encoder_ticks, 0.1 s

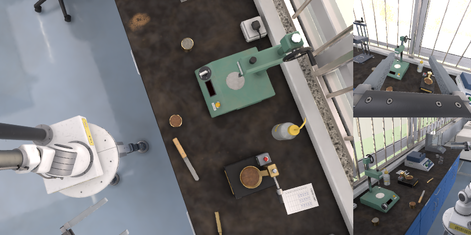R joints 34 -25 -43 118 69 87 79, 231 -205 582, 96 28 -8, 29 -96 4, 80. Torso joints 271. Camera 435 -98 1232, 3 11 -99, 94 -33 -1
2435,1765,1559,3394,2830,3041,2944,80,271

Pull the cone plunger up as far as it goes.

2416,1747,1569,3408,2823,3005,2950,80,271
